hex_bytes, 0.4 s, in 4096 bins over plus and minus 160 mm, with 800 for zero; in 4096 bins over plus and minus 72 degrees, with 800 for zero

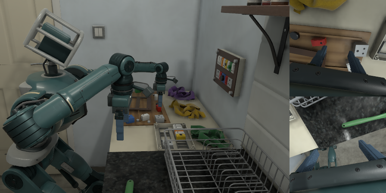R -64 368 678, 0 100 0, -6 0 -100, 110. L 100 526 1278, -1 100 0, -4 0 -100, 58. Base. Camera 617, 1 36 93, 100 -2 0

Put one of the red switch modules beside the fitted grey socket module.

8008008008008008000007DC54B8977FE7FB682786800800800
